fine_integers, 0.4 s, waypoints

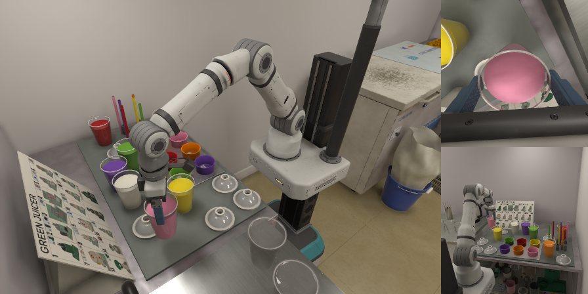R 669 147 182, 0 0 -100, 41 91 0, 90. Base. Camera 803 656 757, -43 -68 -59, -84 54 1
66853,14651,18185,6651,30691,23,8978,0,0,0

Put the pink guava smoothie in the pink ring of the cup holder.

64616,7677,25789,6863,30670,13,8771,-3,0,1
